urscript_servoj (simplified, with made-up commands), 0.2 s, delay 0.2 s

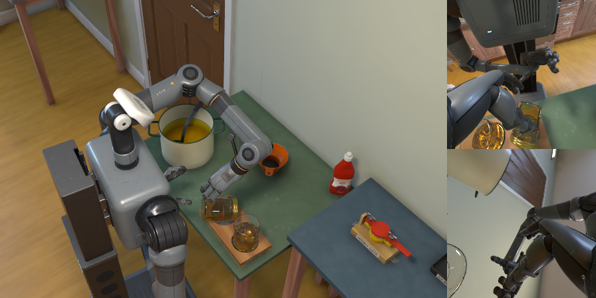R joints -9 24 -82 107 -130 -76 40, 244 48 207, 90 -38 21, 21 80 56, 96, tips 17 -13 122, 29 102 125, 6 107 125, -18 107 121. L joints 92 33 -90 92 -53 94 96, 334 -4 219, 1 41 -91, 96 25 13, 75, tips 17 -1 124, 28 -92 125, 6 -92 125, -17 -93 121. Torso joints 607. Base. Camera -176 -966 1644, 32 57 -75, 88 -48 1
right: servoj([-0.1637, 0.4164, -1.4319, 1.8713, -2.2660, -1.3310, 0.6951])
right: rq_move(0)
right: set_thumb([0.017, -0.013, 0.122])
right: set_index([0.029, 0.102, 0.125])
right: set_middle([0.006, 0.107, 0.125])
right: set_ring([-0.018, 0.107, 0.121])
left: servoj([1.6113, 0.5728, -1.5752, 1.6098, -0.9286, 1.6404, 1.6838])
left: rq_move(56)
left: set_thumb([0.017, -0.001, 0.124])
left: set_index([0.028, -0.092, 0.125])
left: set_middle([0.006, -0.092, 0.125])
left: set_ring([-0.017, -0.093, 0.121])
set_torso([0.607])
set_base([0.000, 0.000, 0.0000])

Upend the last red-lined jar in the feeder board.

right: set_thumb([0.017, -0.012, 0.122])
right: set_index([0.030, 0.106, 0.123])
right: set_middle([0.006, 0.106, 0.125])
left: servoj([1.6116, 0.5734, -1.5751, 1.6118, -0.9285, 1.6400, 1.6852])
left: rq_move(55)
left: set_thumb([0.016, -0.001, 0.124])
left: set_index([0.027, -0.092, 0.125])
left: set_ring([-0.016, -0.093, 0.121])
set_base([-0.065, 0.001, -0.0456])
